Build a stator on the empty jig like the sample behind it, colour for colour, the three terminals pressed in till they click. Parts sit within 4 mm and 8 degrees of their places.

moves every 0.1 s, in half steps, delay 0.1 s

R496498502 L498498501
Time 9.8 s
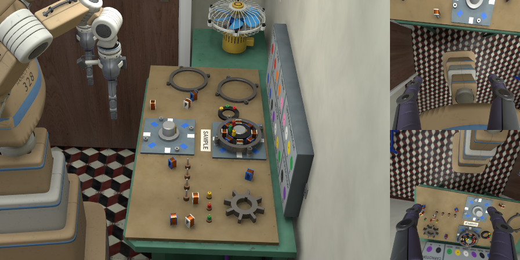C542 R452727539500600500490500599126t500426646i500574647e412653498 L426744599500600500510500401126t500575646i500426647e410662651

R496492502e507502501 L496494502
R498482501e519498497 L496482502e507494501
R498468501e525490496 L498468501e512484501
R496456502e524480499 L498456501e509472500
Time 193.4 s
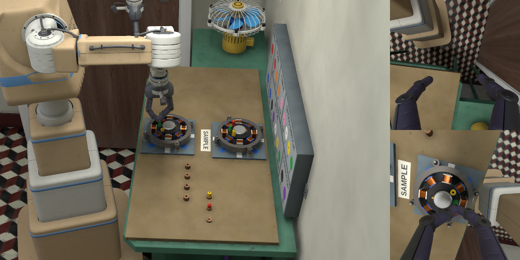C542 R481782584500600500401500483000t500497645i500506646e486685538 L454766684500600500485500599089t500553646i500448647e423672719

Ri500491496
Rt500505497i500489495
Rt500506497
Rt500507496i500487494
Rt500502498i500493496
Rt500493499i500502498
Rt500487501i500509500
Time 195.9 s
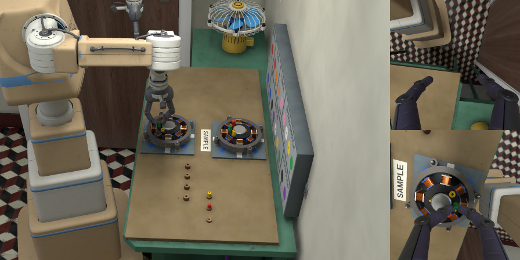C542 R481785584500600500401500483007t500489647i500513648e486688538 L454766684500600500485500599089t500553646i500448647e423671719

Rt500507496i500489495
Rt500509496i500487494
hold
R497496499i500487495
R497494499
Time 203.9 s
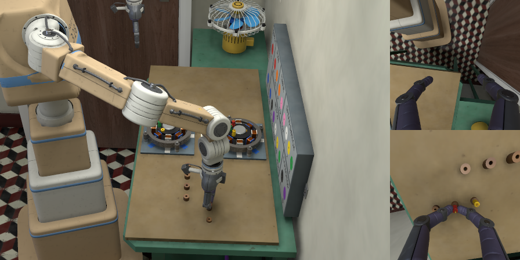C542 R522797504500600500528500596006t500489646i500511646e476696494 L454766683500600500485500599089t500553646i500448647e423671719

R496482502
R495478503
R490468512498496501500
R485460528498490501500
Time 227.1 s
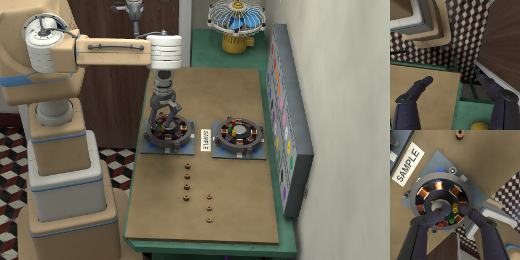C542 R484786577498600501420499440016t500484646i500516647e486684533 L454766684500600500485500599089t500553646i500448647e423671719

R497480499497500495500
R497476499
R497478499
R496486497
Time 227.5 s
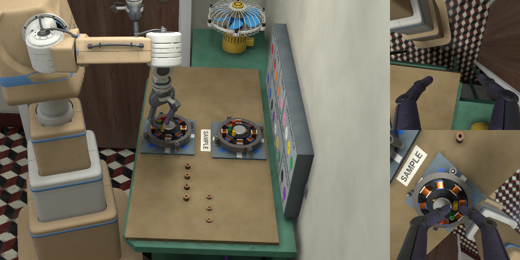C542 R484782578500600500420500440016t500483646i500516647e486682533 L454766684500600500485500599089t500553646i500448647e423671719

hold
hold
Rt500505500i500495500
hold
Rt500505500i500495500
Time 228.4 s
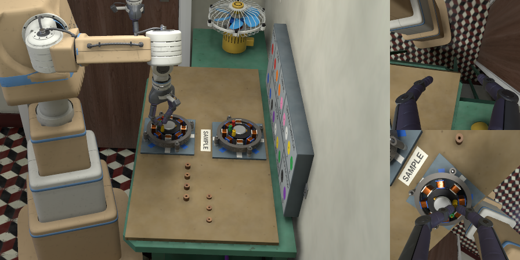C542 R483781578500600500420500440001t500492646i500509647e486681533 L454766684500600500485500599089t500553646i500448647e423671719

R499502498t500511494i500482491
R499510498t500525484i500463474
R497514499t500529480i500459468
R496518497t500524484i500464474
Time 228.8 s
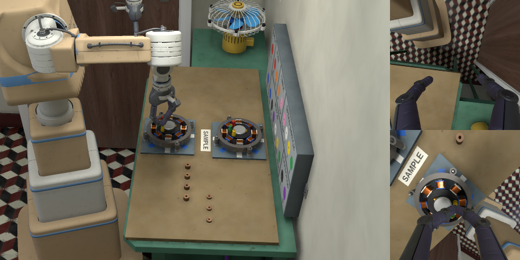C542 R484782578500600500420500440000t500496644i500504645e486682533 L454766684500600500485500599089t500553646i500448647e423671719

R498520496t500520488i500469479
R498520496t500516492i500473484
R498512496t500511496i500478489
R497504495t500507498i500483493
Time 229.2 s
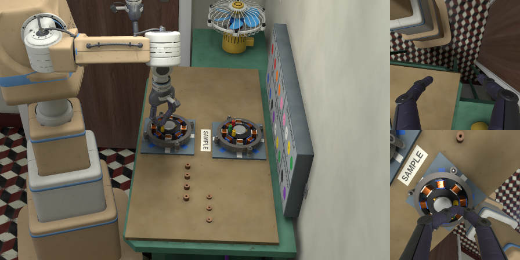C542 R484783578500600500420500440000t500498642i500505645e486682533 L454766684500600500485500599089t500553646i500448647e423671719

R497498495t500504499i500489496
R498494496t500501500i500492497
R498494496i500492497
R496496497
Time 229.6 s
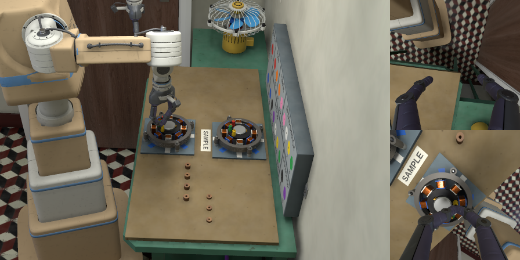C542 R484782578500600500420500440000t500497644i500506646e486682533 L454766684500600500485500599089t500553646i500448647e423671719

hold
Ri500491496
Ri500493497
Rt500500499i500497498
R499496498t500492501i500506500
Rt500488501i500511501
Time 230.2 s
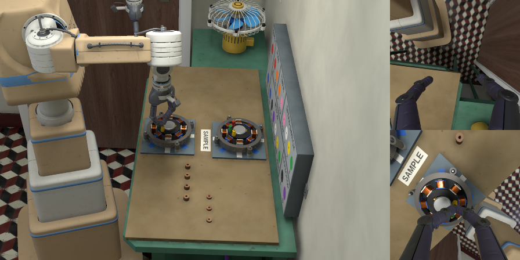C542 R484782578500600500420500440000t500494645i500505646e486682533 L454766684500600500485500599089t500553646i500448647e423671719

Rt500489501i500512501
Rt500494500
hold
hold
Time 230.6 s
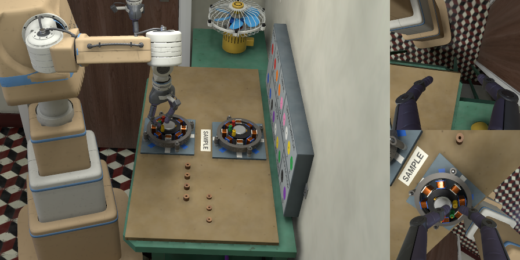C542 R484781578500600500420500440017t500482646i500516647e486682533 L454766684500600500485500599089t500553646i500448647e423671719

hold
R497504499
R497510499
R496516497
R498518496
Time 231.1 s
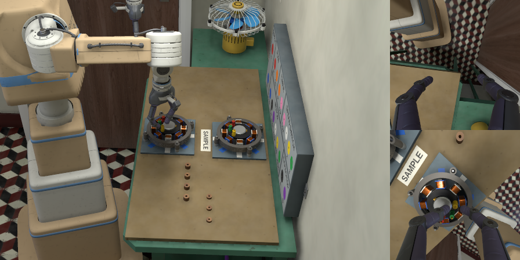C542 R484783578500600500420500440019t500482646i500518647e486683533 L454766684500600500485500599089t500553646i500448647e423671719

R499512498
hold
hold
hold
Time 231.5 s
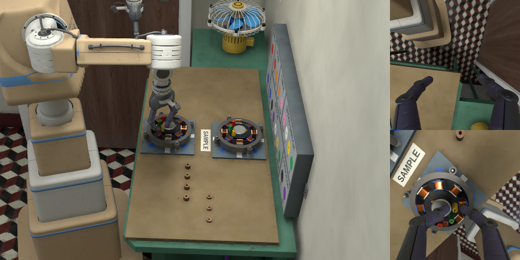C542 R484786578500600500420500440019t500482646i500518647e486685534 L454766684500600500485500599089t500553646i500448647e423671719

Rt500505500i500495500
hold
Rt500505500i500495500
Rt500505500i500495500
Rt500505500i500495500
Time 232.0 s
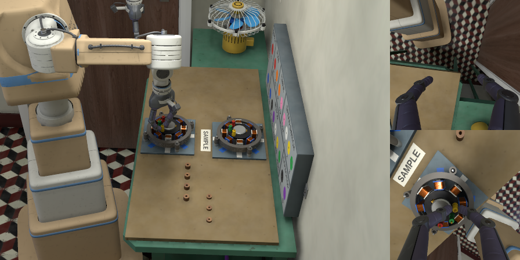C542 R484786578500600500420500440008t500488646i500513647e486685534 L454766684500600500485500599089t500553646i500448647e423671719

Rt500501499i500497498
Rt500504497i500492496
Rt500507496i500487494
R499496498t500508497
R499492498t500508497
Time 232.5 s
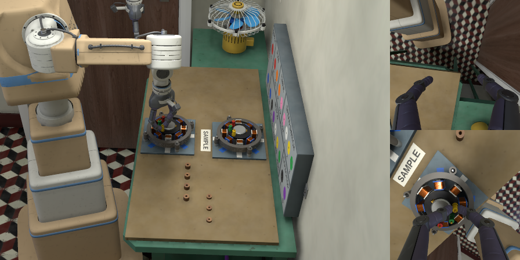C542 R484786578500600500420500440006t500488645i500511646e486685534 L454766684500600500485500599089t500553646i500448647e423671719

hold
hold
hold
R496500497
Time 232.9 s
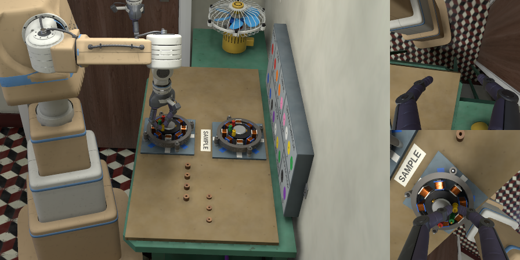C542 R484785578500600500420500440006t500488646i500511646e486684534 L454766684500600500485500599089t500553646i500448647e423671719

R496502497
hold
hold
hold
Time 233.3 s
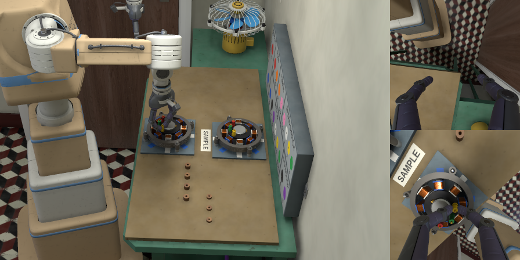C542 R483786578500600500420500440006t500488646i500511646e486685534 L454766684500600500485500599089t500553646i500448647e423671719

Rt500504499i500494498
Rt500499500i500499500
Rt500498500i500502500
Rt500496500i500504500
Rt500495500i500506500
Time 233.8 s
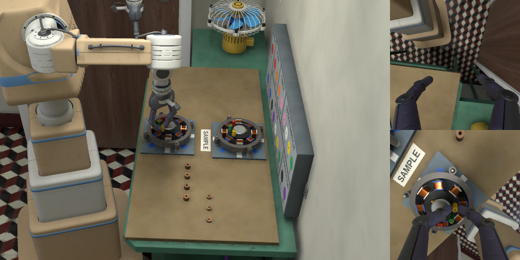C542 R483786578500600500420500440010t500486646i500513647e486685534 L454766684500600500485500599089t500553646i500448647e423671719

hold
hold
Rt500499500
R499482498
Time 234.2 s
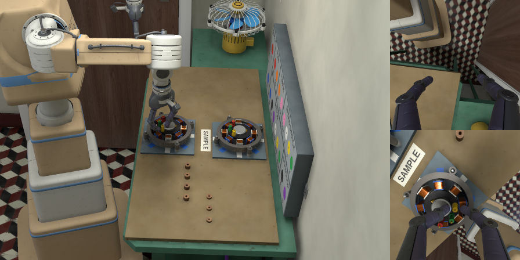C542 R484786578500600500420500440019t500482646i500518647e486685534 L454766684500600500485500599089t500553646i500448647e423671719

R498454496
R500426482e499444476
R505404462
R513402437
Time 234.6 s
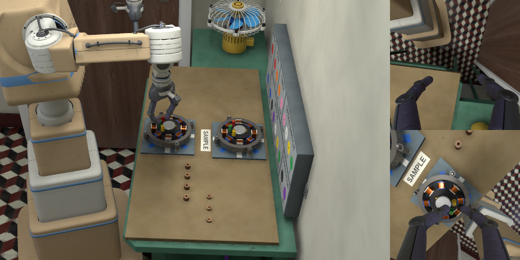C542 R484774575500600500420500440020t500481646i500518647e486678531 L454766684500600500485500599089t500553646i500448647e423671719

R519414417
R518442411
R515474419
R511494441
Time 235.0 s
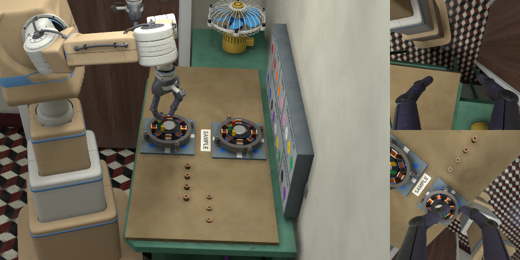C542 R488758558500600501420501440020t500481646i500518647e482666512 L454766684500600500485500599089t500553646i500448647e423671719

R505500475
hold
hold
hold
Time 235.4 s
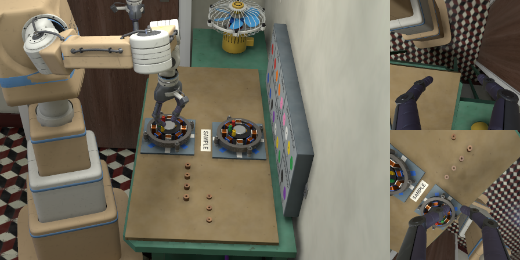C542 R489758553500600500420500440020t500481646i500518647e480666505 L454766684500600500485500599089t500553646i500448647e423671719

hold
hold
hold
hold
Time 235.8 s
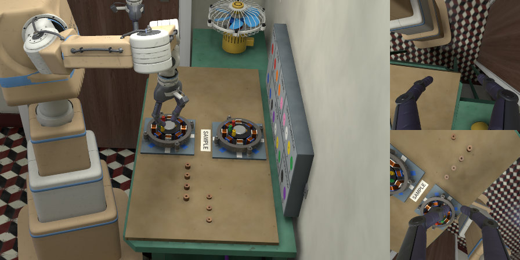C542 R489758553500600500420500440020t500481646i500518647e480666505 L454766684500600500485500599089t500553646i500448647e423671719

hold
hold
hold
hold
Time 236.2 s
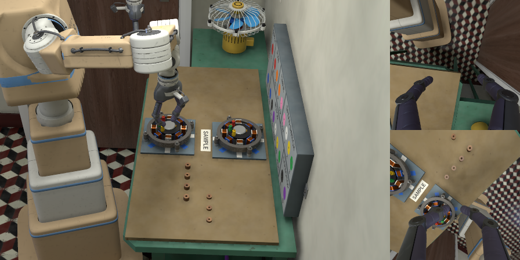C542 R489759553500600500420500440020t500481646i500518647e480666505 L454766684500600500485500599089t500553646i500448647e423671719

done
